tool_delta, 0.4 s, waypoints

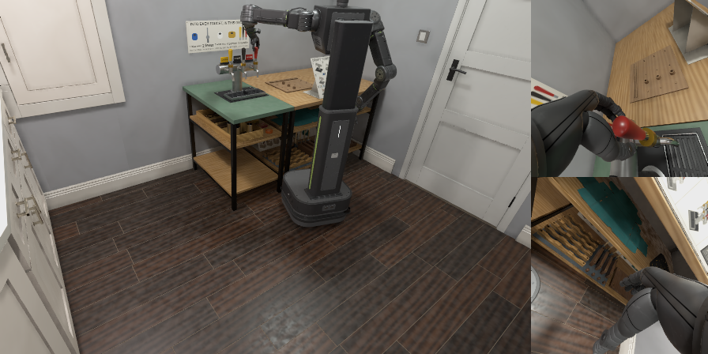R 683 855 2122, 20 98 -2, -41 10 91, 81, tips 13 -10 103, 18 89 104, 3 90 105, -11 90 102, -24 88 86. L -51 436 2334, -2 100 -3, -40 -3 -92, 37, tips 12 -14 104, 20 -64 105, 5 -64 105, -8 -34 55, -18 -33 49. Base. Camera 1515, 3 55 84, 100 -5 0

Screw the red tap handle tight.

R499501501499500501500t500500500i500500500m500500500r500500500l500500500 L502495498502502398501t500502500i500500500m500500500r500501501l500500500 B500500500
